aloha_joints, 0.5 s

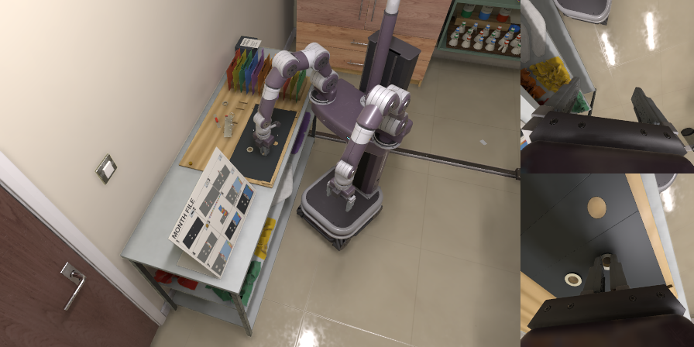R joints 8 22 43 94 0 21 -17, 402 -238 31, 1 0 -100, -15 99 0, 15. L joints 7 18 24 108 0 30 -7, 400 230 114, 0 0 -100, 0 100 0, 94. Torso joints 686. Base. Camera 1134 680 1482, -35 -47 -81, -74 67 -6
[0.117, 0.311, 0.424, 1.889, -0.002, 0.519, -0.115, 1.00, 0.145, 0.383, 0.746, 1.646, 0.000, 0.364, -0.301, 0.15, 0.686, 0.000, 0.000, 0.000]

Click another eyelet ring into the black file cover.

[0.117, 0.303, 0.422, 1.894, -0.002, 0.523, -0.116, 1.00, 0.170, 0.311, 0.724, 1.694, -0.002, 0.411, -0.337, 0.43, 0.684, 0.000, 0.000, 0.000]
